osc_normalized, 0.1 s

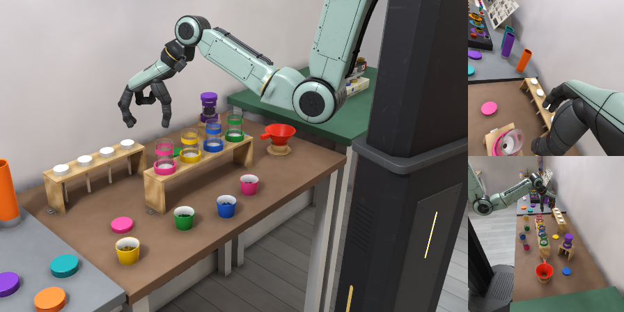R 479 291 228, -2 0 -100, 65 76 -1, 70, tips 19 11 149, 31 100 150, 8 100 150, -13 48 79. Camera -603 738 733, 74 -49 -47, -54 -84 2

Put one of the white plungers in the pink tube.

[0.049, 0.135, -0.026, 0.000, 0.000, 0.000, -0.21, 0.000, 0.000, 0.000, 0.000, 0.000, 0.000, 0.000, 0.000, 0.000, 0.000, 0.000, 0.000]
